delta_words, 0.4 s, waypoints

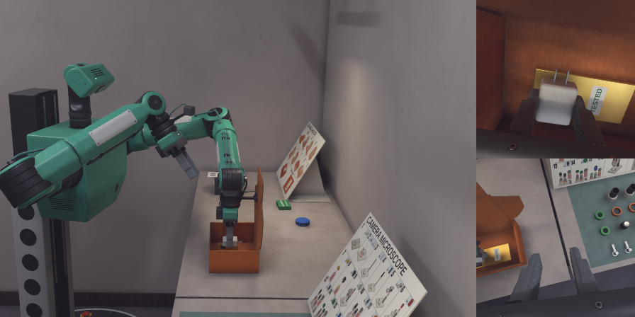R -112 413 1394, 57 81 -13, -8 -10 -99, 34. L -13 715 1644, -1 100 -1, 2 -1 -100, 39. Base. Camera 757, 1 26 97, 100 -2 0

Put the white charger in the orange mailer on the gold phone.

R right 0 tipaway 0 L down 14 open 10 B500500500
